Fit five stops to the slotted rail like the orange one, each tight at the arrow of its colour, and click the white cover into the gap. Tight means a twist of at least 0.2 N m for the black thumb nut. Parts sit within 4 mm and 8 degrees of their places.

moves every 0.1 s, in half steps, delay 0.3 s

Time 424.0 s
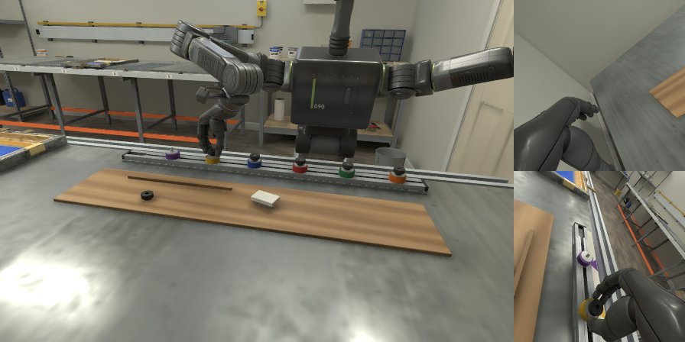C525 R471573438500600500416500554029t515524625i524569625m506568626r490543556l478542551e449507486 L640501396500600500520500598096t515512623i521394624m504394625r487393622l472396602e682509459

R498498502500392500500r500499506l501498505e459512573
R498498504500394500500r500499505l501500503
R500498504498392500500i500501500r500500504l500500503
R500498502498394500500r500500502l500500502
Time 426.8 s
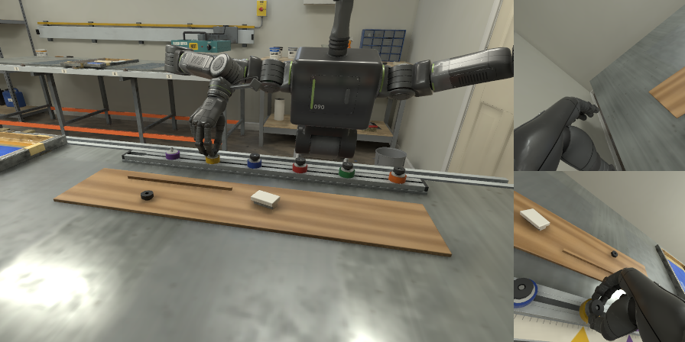C525 R470573438501600500438500421018t515530624i524563625m506564626r490540562l479540556e432520518 L640501396500600500520500598096t515512623i521394624m504394625r487393622l472396602e682509459

R500498502502606502500r500500497l500500498
R500498502502606500500e548474416
R500498502502606500500r500501497l500501498e553460430
R500498502502606500500e548466442
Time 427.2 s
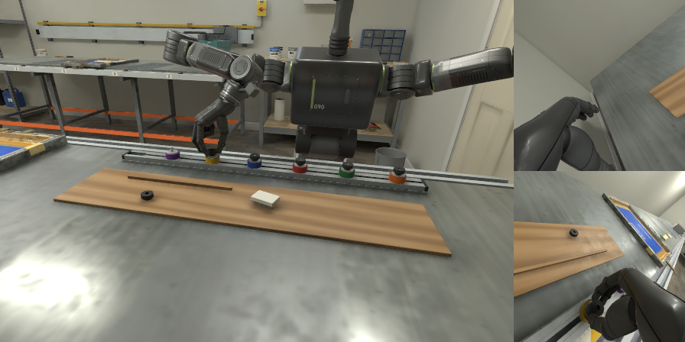C525 R470573438500600499401500484018t515530624i524563625m506564626r490540560l479540554e441511498 L640501396500600500520500598096t515512623i521394624m504394625r487393622l472396602e682509459

R500498502502606500500
R500498502500606498500t503514496m499491496r500501499l500501499
R498498502500604498500e512514475
R498498502500604500500
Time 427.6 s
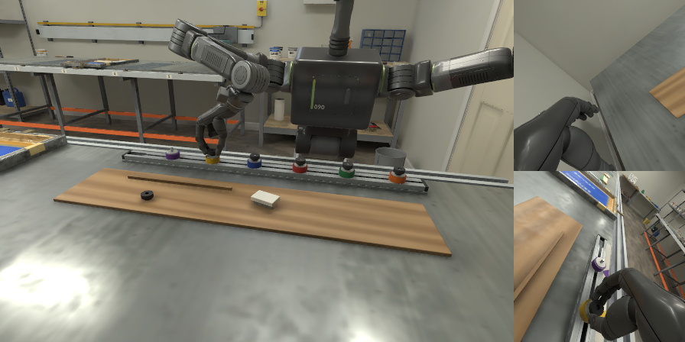C525 R470573438500600500417500556018t515530624i524563625m506564626r490541557l478541552e449506486 L640501396500600500520500598096t515512623i521394624m504394625r487393622l472396602e682509459

R498498502500576500500m500492497r499502499
R500498502500534500500
R500498504500508500500t501513496
Rt501510498i499497499m500494498
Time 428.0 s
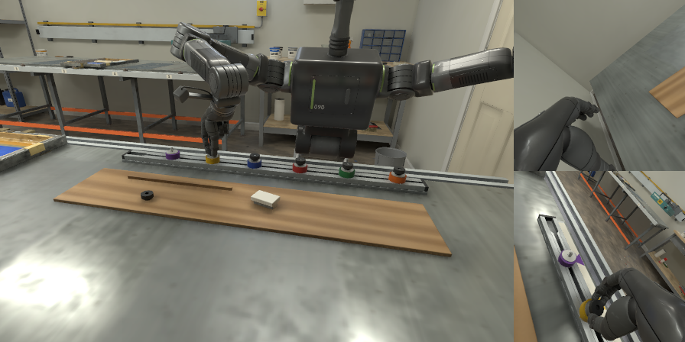C525 R470573438500600500470500595018t516530624i524563625m506563625r490542556l478542551e451509482 L640501396500600500520500598096t515512623i521394624m504394625r487393622l472396602e682510459

hold
Rt501506499i499498500m500496499
R498498502500494500500t500502500i500499500m500499500
R498498502500492500500t500500499i501500500m500501500
R500498502500490500500t500499500i500501500
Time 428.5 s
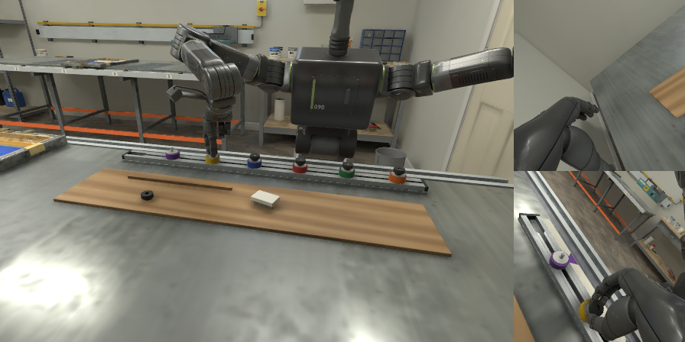C525 R470573438500600500474500596019t516529624i524563625m506564625r490543556l478542551e451509482 L640501396500600500520500598096t515512623i521394624m504394625r487393622l472396602e682510459

R500498502500478500500t500499499i500502499m500502499
R500498502498444500500t500498500i500503500m500503500e502488504
R500498502498412500500t500496500i500504500m500504500
R500498502500396500500t500497500
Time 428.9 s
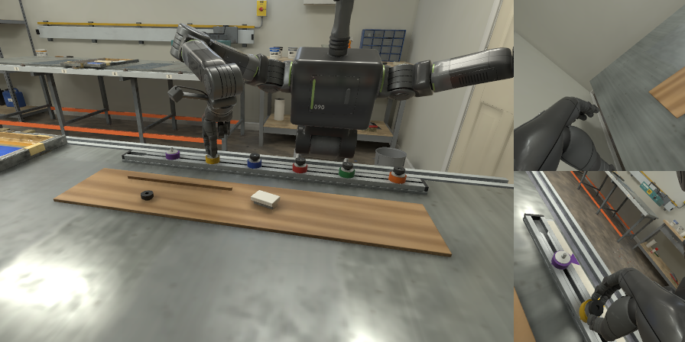C525 R470573438500600500468500595022t516527624i524564625m506565626r490543556l478542551e451509482 L640501396500600500520500598096t515512623i521394624m504394625r487393622l472396602e682510459

R500498502500392500500r500499502l500499501e484490529
R500498500500392500500i500501500r500498506l501498505
R500498502500392500500i500501500r500499504l500499503
R500498502500392500500r501497504l501498504e461506565
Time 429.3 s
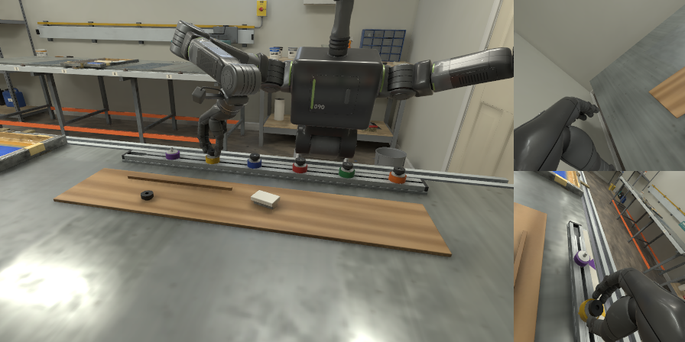C525 R470573438500600500419500559029t516524624i524568625m506569626r490543556l478542551e449506487 L640501396499600500520500598096t515512623i521394624m504394625r487393622l472396602e682510459

R500498502500392500500r500498504l501498503
R500498504500394500500
R500500504500394500500t499500500r500500502l500500502
R498498502498392500500r500500502
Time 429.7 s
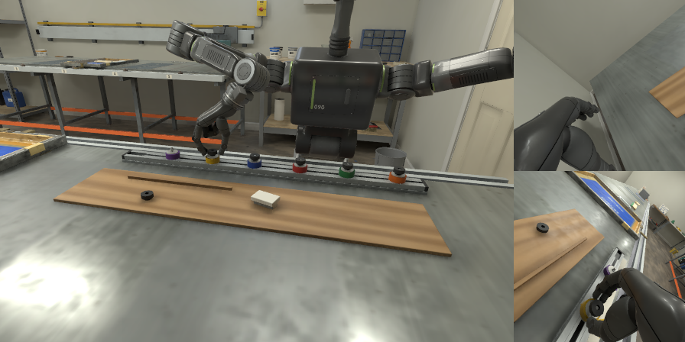C525 R470573438500600500401500486030t516524624i524569625m506569626r490540561l478539556e441507499 L640501396499600500520500598096t515512623i521394624m504394625r487393622l472396602e682509459

R498498502498392500500l500501501
R498498502498396500500r500501501l500501501
R498498502500398498500r500501501
R498498502500404498500
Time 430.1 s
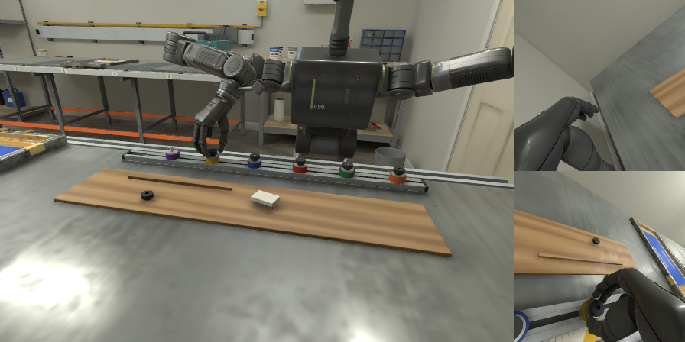C525 R471573438500600500437500422030t515524624i524569625m506569626r490539565l478539558e433518519 L640501396499600500520500598096t515512623i521394624m504394625r487393622l472396602e682510459

R498498502498410498500
R498498500498436498500
R498498500498470498500
hold
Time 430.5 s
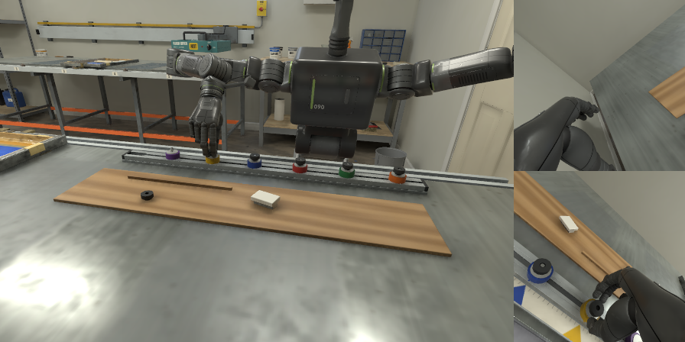C525 R471573438499600500503500400030t515524624i524569625m506569626r490540566l478539559e431528532 L640501396500600500520500598096t515512623i521394624m504394625r487393622l472396602e682510459

hold
R500498502500504500500i500499500m500498500
R500498502502508500500t500504500i500495500m500494500
R500498502502510500500
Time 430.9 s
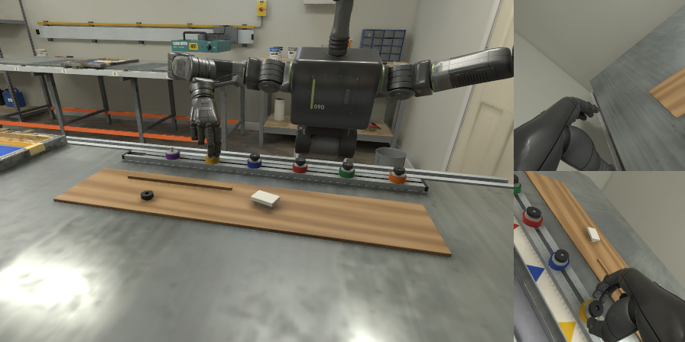C525 R470573438500600499524499403030t515524624i524569625m506569626r490540566l478539559e431529533 L640501396500600500520500598096t515512623i521394624m504394625r487393622l472396602e682509459

R500498502500510500500t500504500i500495500m500494500
R500498502500514500500t500504500i500495500m500499499
R500498502500522500500t500499500i500495500
R500500502500548500500t501500500i500499500m500498499
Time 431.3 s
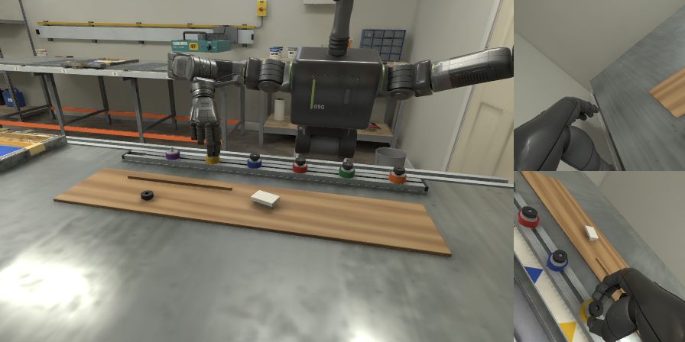C525 R470573438500600500519500402023t515527624i524565625m506565626r490540566l478539559e431528533 L640501396500600500520500598096t515512623i521394624m504394625r487393622l472396602e682509459

R500500502500574500500t501506499i499498499m500495499r500500499
R500500502500592500500t501511497i499496498m500493498r500500497l501500497
R500498502500602500500t501512497i499495498m499492497
R500498502500606500500t501512497i499494498m499492497r500500497
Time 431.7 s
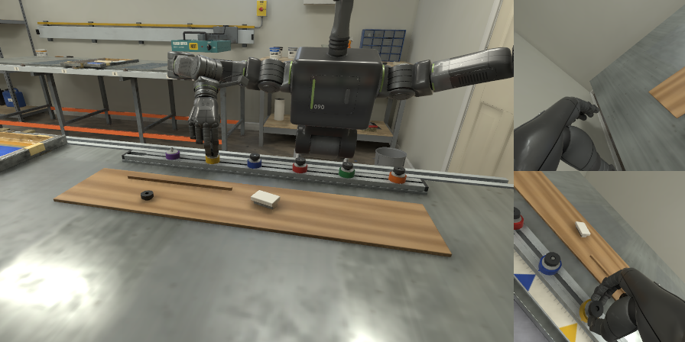C525 R470573438500600500494500400021t515527624i524562626m506564625r490540566l478539559e431527530 L640501396500600500520500598096t515512623i521394624m504394625r487393622l472396602e682509459

R502498500500606500500t501513497m499491497r500500497l501500498e530446391
R502498500500606500500l501500498e540438393
R500498502500606500500m500492497r500500497l500500498
R500498502502606500500r500500497l500500498e547462408
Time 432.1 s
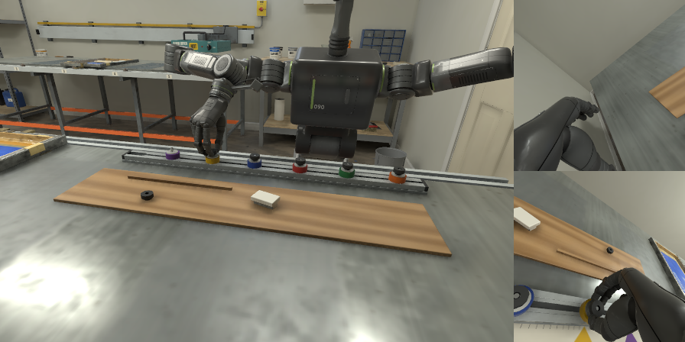C525 R470573438500600500431500428018t515529624i524562625m506563625r490540563l479539556e434518512 L640501396500600500520500598096t515512623i521394624m504394625r487393622l472396602e682509459

R500498502502608500500e548468418
R500498502502606500500r500501497l500501498e553462430
R500498502500604500500
R500496502500604500500e533492455
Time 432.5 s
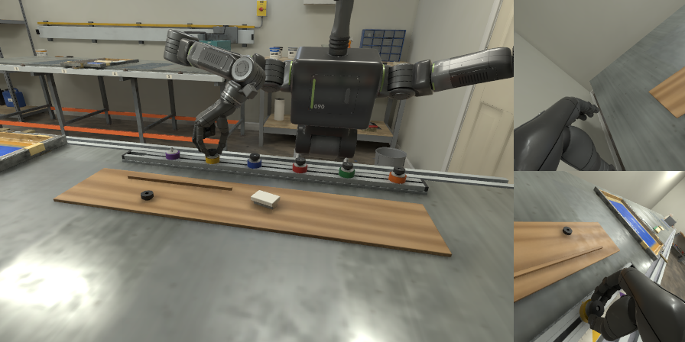C525 R470573438500600500400500494018t515529624i524562625m506563625r490540559l479540554e443509494 L640502396500600500520500598096t515512623i521394624m504394625r487393622l472396602e682509459

R500498502500606500500r499501499l500501499
R500498502500606500500
R500498502500602498500e507512483
R500498502500576498500r500502499
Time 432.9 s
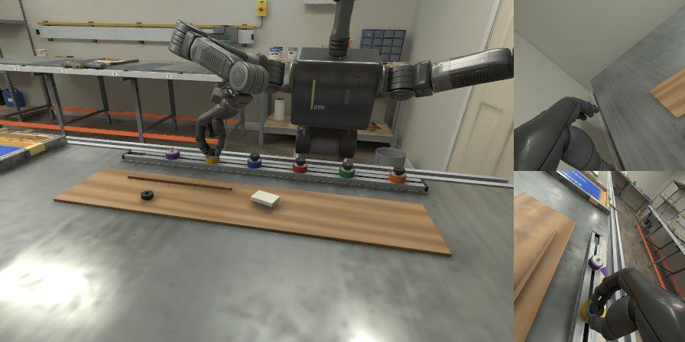C525 R470573438500600500422500563018t515529624i524562625m506563625r490541557l479541552e450507484 L640501396500600500520500598096t515512623i521394624m504394625r487393622l472396602e682510459

R500498504500538500500
hold
hold
hold
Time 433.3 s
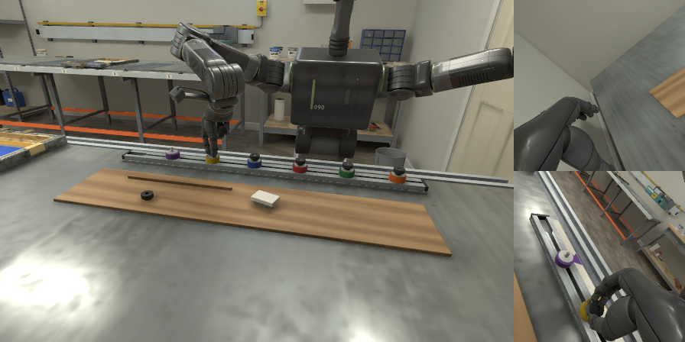C525 R470573438500600500473500596018t515529624i524562625m506563625r490542556l478541551e451508482 L640501396500600500520500598096t515512623i521394624m504394625r487393622l472396602e682510459

R500498502500494500500t500508498i499496499m500494498
R500498502500492500500t500502500i500499500m500499500
R500498502500490500500t500499500i500501500m500501500
R500498502500484500500t500499500i500502500m500502500
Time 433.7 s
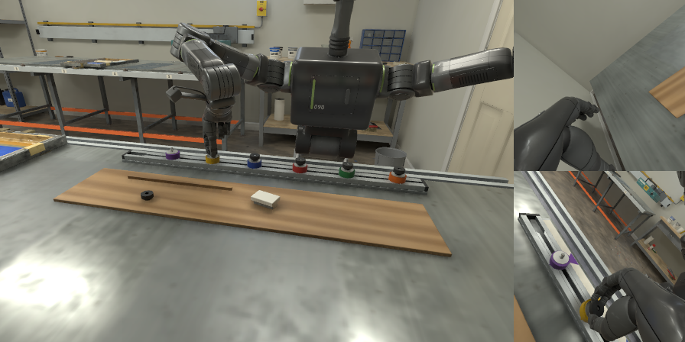C525 R470573438500600500474500596018t515529624i524562625m506563625r490543556l478541551e451508483 L640501396500600500520500598096t515512623i521394624m504394625r487393622l472396602e682510459

R500498502500452500500t500498500i500502500m500502500
R500498502498416500500t500498500i500503500m500502500
R500498502498396500500t500496500i500504500m500504500e493488517
R500498502500394500500t500498500i500504500r500499502l500499502
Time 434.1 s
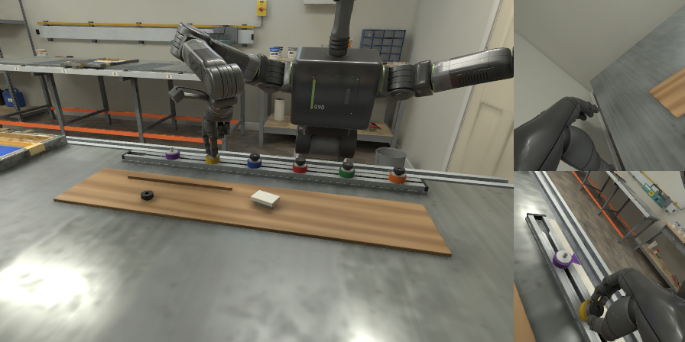C525 R470573438500600500463500593022t515527625i524564625m506565626r490543556l478541551e451508483 L640501396500600500520500598096t515512623i521394624m504394625r487393622l472396602e682510459

R498498502500394500500r500498504
R498498502500392500500r500499503l501498505e472494550
R500498502500394500500i499501500r500499506l501499504
R500498502500392500500r500499505
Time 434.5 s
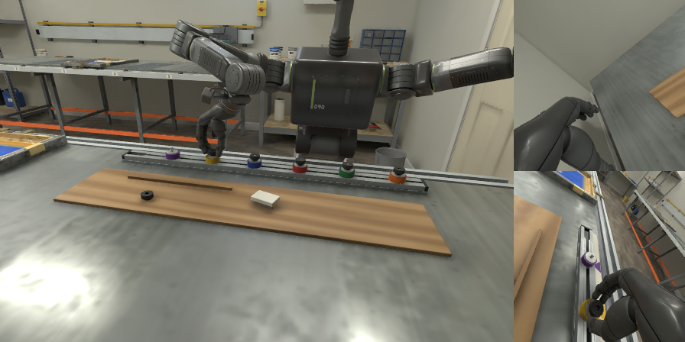C525 R470573438500600500411500546029t515524625i524568625m506569626r490542557l478541552e448506488 L640501396499600500520500598096t515512623i521394624m504394625r487393622l472396602e682509459

R500498502498392500500r500499505l500500503
R500498502498392500500r500500502
R500498504500394500500r500500502
R498498504500394500500l500500501
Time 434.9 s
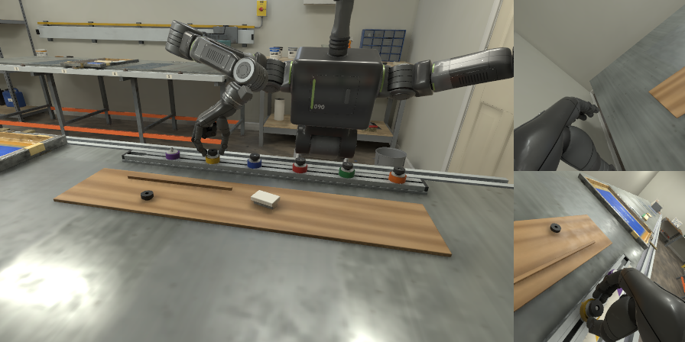C525 R470573438501600500402501481030t515524625i524569625m506569626r490541563l479539557e442507498 L640501396499600500520500598096t515512623i521394624m504394625r487393622l472396602e682509459

R498498502498396500500
R498498502498398498500
R498498502498402498500l501500501
R498498500498408498500
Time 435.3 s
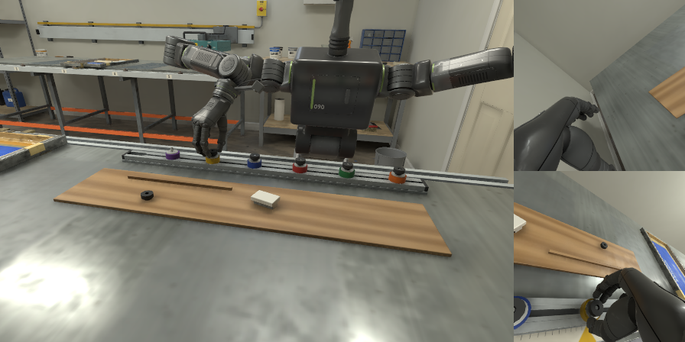C525 R471573438500600501450501414030t515524625i523569625m506569626r490540566l478539559e432521523 L640501396499600500520500598096t515512623i521394624m504394625r487393622l472396602e682509459

R498498500498428498500
R498498500500464498500
hold
hold
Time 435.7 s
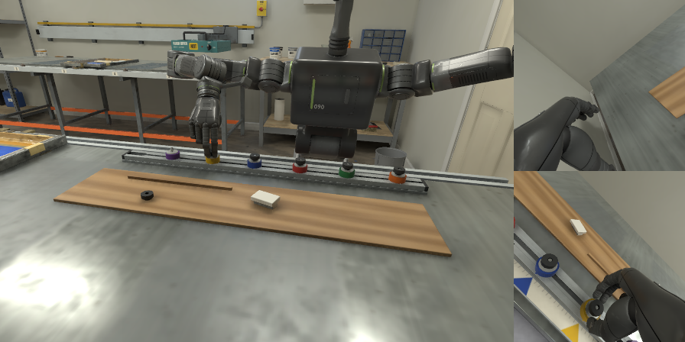C525 R470573438499600500515500401030t515524625i523569625m506569626r490540566l479539560e431528533 L640501396500600500520500598096t515512623i521394624m504394625r487393622l472396602e682509459

hold
R500498502500504500500t500506500i500496500m500494499
R502498502500508500500
R502498502500510500500i500496500m500494500
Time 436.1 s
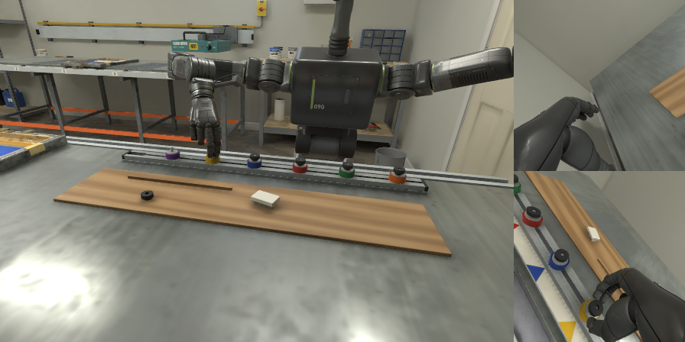C525 R470573438500600500524500403030t515524625i523569625m506569626r490540566l479539560e431528533 L640501396500600500520500598096t515512623i521394624m504394625r487393622l472396602e682509459

R502498502500510500500t500500499i500495500m500495500
R500498502500512500500m500501500
R500498502500522500500t501504499i500499500m500499499
R500498502500550500500t501511498i500499499m500497498r500500499l500500498
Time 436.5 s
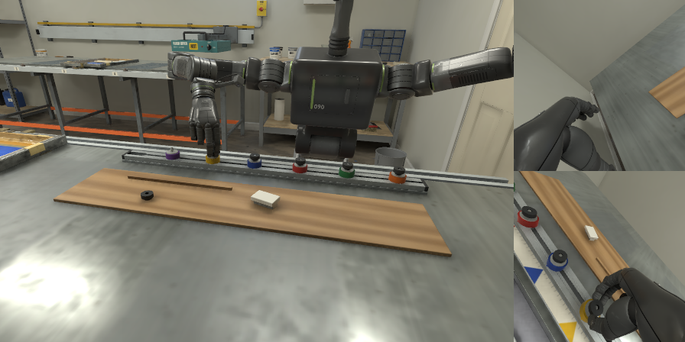C525 R470573438500600500519500402021t515528625i523566625m506564625r490540566l479539560e431528533 L640501396500600500520500598096t515512623i521394624m504394625r487393622l472396602e682509459

R500500502500578500500i499498499r500500497
R502498502500594500500t502510498i499496498m500495498l501500497
R502498500500602500500i499495498m500494498r500500497
R500498500500606500500t502511497i499494498m500493498r500500497l501500497
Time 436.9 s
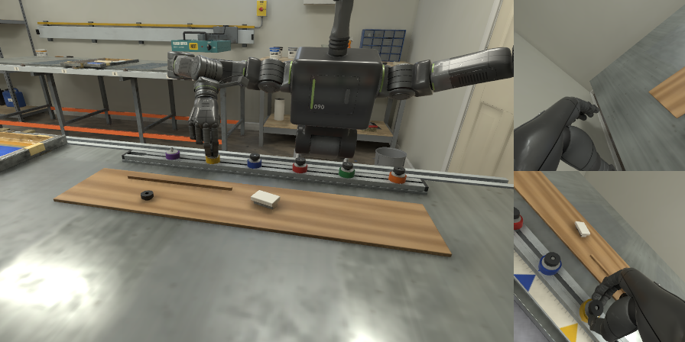C525 R470573438500600500493500400019t514530624i524565625m506564625r490540565l479539559e431527530 L640501396500600500520500598096t515512623i521394624m504394625r487393622l472396602e682509459

R500498500500606502500t502513497e532442391
R500498500500606502500t503514496r500500497l500500498e542440390
R500498500502608502500r500500497l500500498
R500498500502606500500m500493497l500500498e549464406
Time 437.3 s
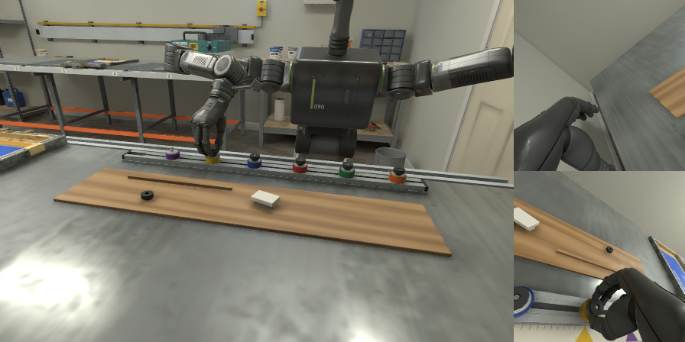C525 R470573438501600500430501429018t514530624i524564625m506563625r490540562l479539556e434518512 L640501396500600500520500598096t515512623i521394624m504394625r487393622l472396602e682509459

R500498502502606500500i499494498r500501497l500501498e550468418
R498498502502606500500e551464432
R498498502502608500500e546474442
R498498502500608500500i499494499r499501499l500501499
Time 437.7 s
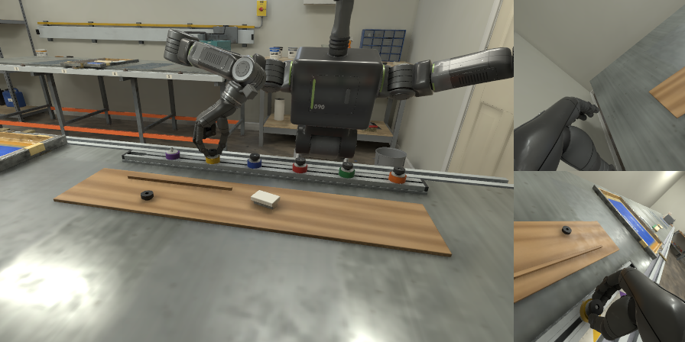C525 R470573438501600500400501495018t515530624i523564625m506563625r490540559l479540553e443509494 L640501396500600500520500598096t515512623i521394624m504394625r487393622l472396602e682509459

R498498502500606500500
R498498502500606500500e516508473
R498498502502602498500r500502499l500501499
R500498502500572498500
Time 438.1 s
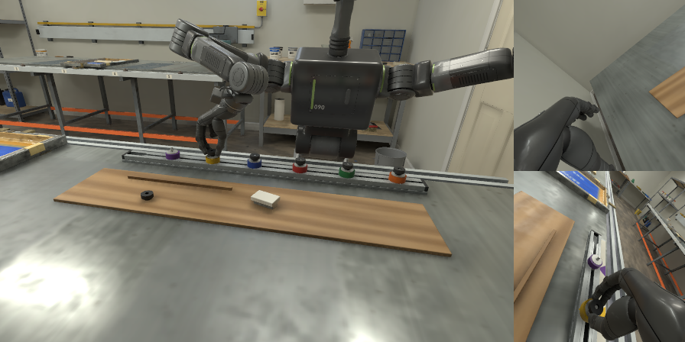C525 R470573438500600499418500557018t515530624i523564625m506563625r490541557l479541552e449506486 L640502396500600500520500598096t515512623i521394624m504394625r487393622l472396602e682510459

R500498502500534500500
R500498502500508500500
hold
hold
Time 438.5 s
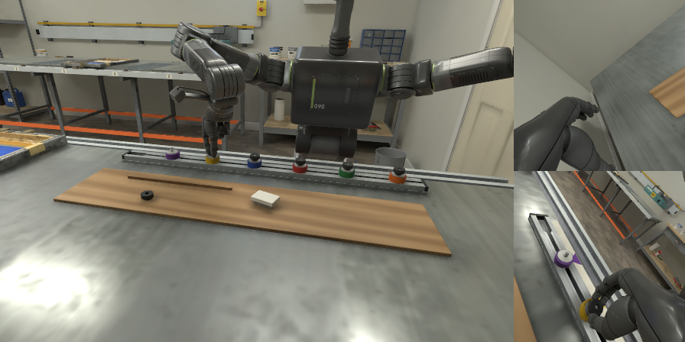C525 R470573438500600500472500596018t515530624i523564625m506563625r490543556l478542551e451508482 L640501396500600500520500598096t515512623i521394624m504394625r487393622l472396602e682509459

R498498502500496500500t501508498i500496499m500496499
R498498502500492500500t500501500i500499500m500499500
R500498502500490500500t500499500i500501500m500501500
R500498502500484500500t500499500i500502500m500502500
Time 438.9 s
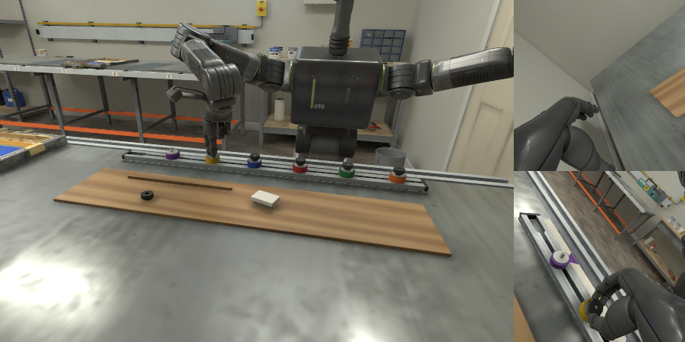C525 R470573438500600500473500596018t515530624i524565625m506563625r490543556l478542551e451508482 L640501396500600500520500598096t515512623i521394624m504394625r487393622l472396602e682509459

R500498502500452500500t500498500i500502500m500502500
R500498502498416500500t500498500i500503500m500503500
R500498502498396500500t500497500i500503500m500503500e491488519
R500498502500394500500
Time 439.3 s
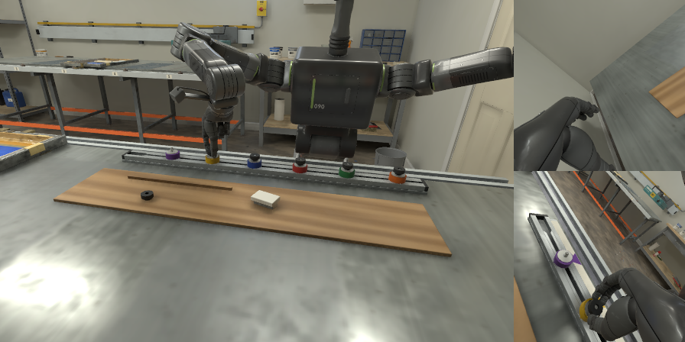C525 R470573438500600500457500590023t515528624i524567625m506565625r490543556l478542551e451508482 L640501396500600500520500598096t515512623i521394624m504394625r487393622l472396602e682509459

R498498502500394500500m500502500e481488538
R500498502500394500500t500499500r500499502l500499501
R500498502500394500500t500499500r500498506l501498505
R500498502500392500500m500501500r500498504l500498504
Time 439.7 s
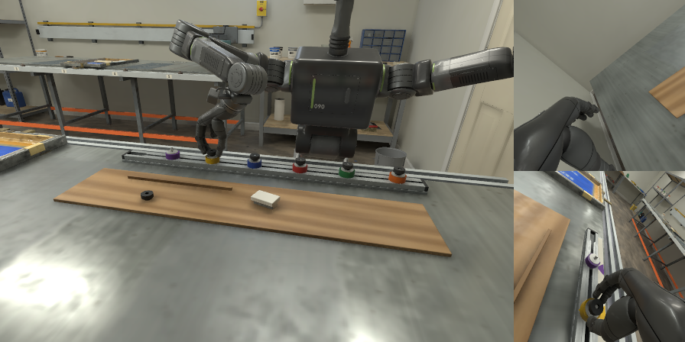C525 R470573438500600500407500537028t515525624i524570625m506568625r490543556l478542551e448506488 L640501396499600500520500598096t515512623i521394624m504394625r487393622l472396602e682509459

R500498504500394500500r500498507l501498506e454524586
R500498504498394500500r500499505
R500498502498392500500l501499504e454564604
R498498502500392500500r500500502
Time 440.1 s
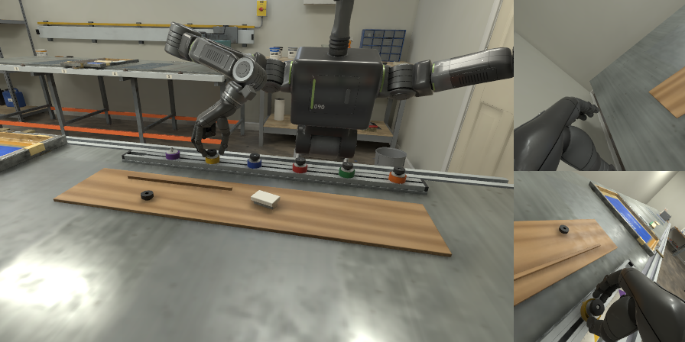C525 R470573438500600500407501463030t515525624i524570625m506569625r490541561l478540555e440509503 L640501396499600500520500598096t515512623i521394624m504394625r487393622l472396602e682510459

R496500504500396500500
R498498502498398500500r500500501
R498498502498402498500
R498498502500408498500
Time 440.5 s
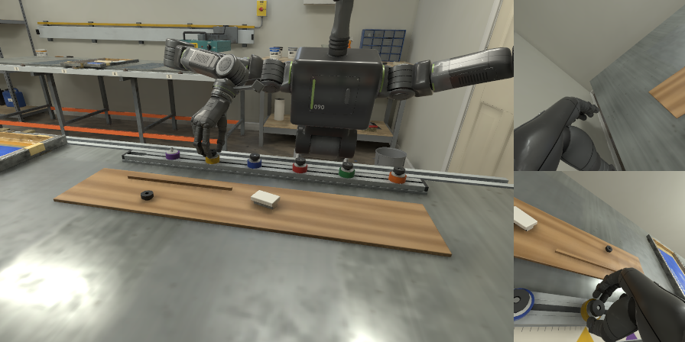C525 R471573438500600501458501409030t515525624i524570625m506569625r490540566l479539559e432521523 L640501396500600500520500598096t515512623i521394624m504394625r487393622l472396602e682510459

R498498500500428498500
R500496500498464498500
hold
R500498502
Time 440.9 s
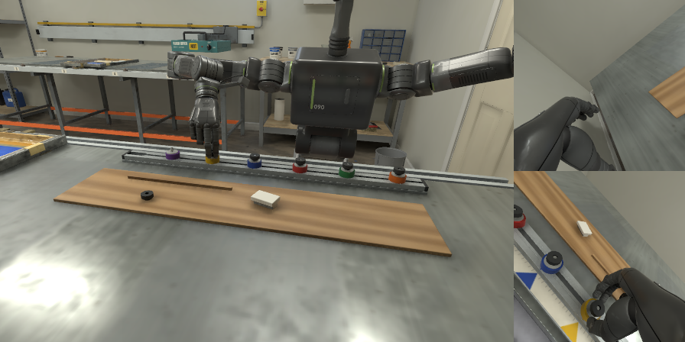C525 R470573438499600500519500402030t515524624i524570625m506569625r490540566l479539559e431528532 L640501396500600500520500598096t515512623i521394624m504394625r487393622l472396602e682510459

hold
Rt500503500i500497500m500497500
R498498502500504500500t500505500i500495500m500495500
R498498502500508500500i500495500m500495500
R498498502500510500500t500499500i500494500m500495500
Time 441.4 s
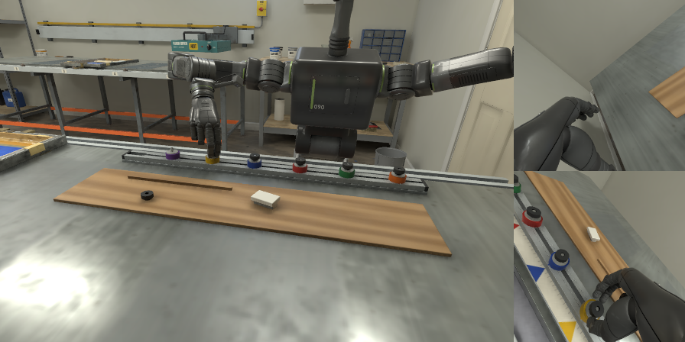C525 R470573438500600499524500403030t515525624i524570625m506569625r490540566l479539559e431529533 L640501396500600500520500598096t515512623i521394624m504394625r487393622l472396602e682510459

R500500502500510500500t500499500i500494500m500497500
R500500502500514500500i500494500m500500499
R500498502500522500500t500507499i499499499m500498499
R502498502502548500500t501513497i499498498m500496498r500500497l500501498
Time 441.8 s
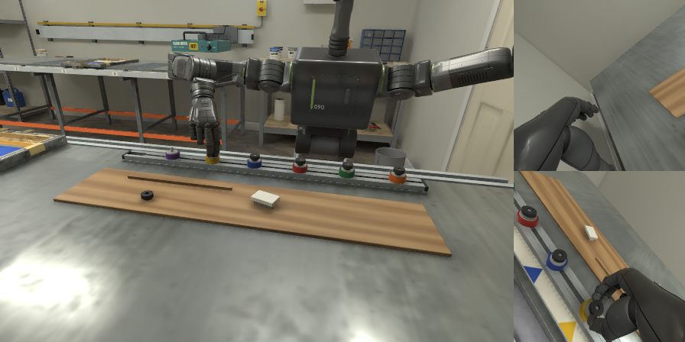C525 R470573438500600499519499402022t515527625i524563626m506564626r490540566l479539559e431529533 L640501396500600500520500598096t515512623i521394624m504394625r487393622l472396602e682510459

R502500502502576500500t501512497l501500497
R502498502500596500500t501509498i499496499m500495498r500500497l501500497
R502498502498604500500t502509498m499493498r500500497l501501497
R502498500500606500500t502510497i499494498m499492497r500500497l500500497e522442400
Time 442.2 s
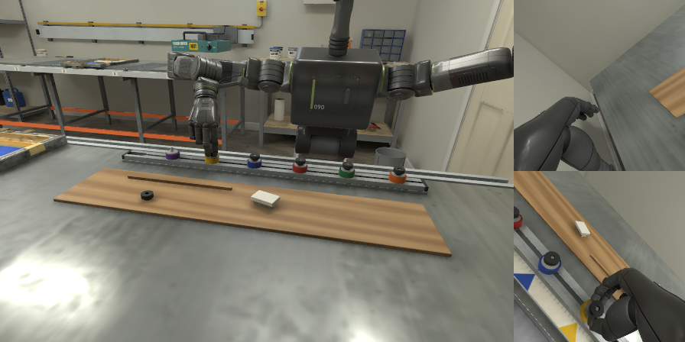C525 R470573438500600501494501400019t515529624i524562625m506564625r490540565l479539558e431527529 L640501396500600500520500598096t515512623i521394624m504394625r487393622l472396602e682510459

R502498500500606500500t502512497i499494498r500500497l500500498
R502498502502606500500t502513496m500492497r500500497l500500498e544438390
R502498502502608502500l500501498
R500498502502608502500r500501498
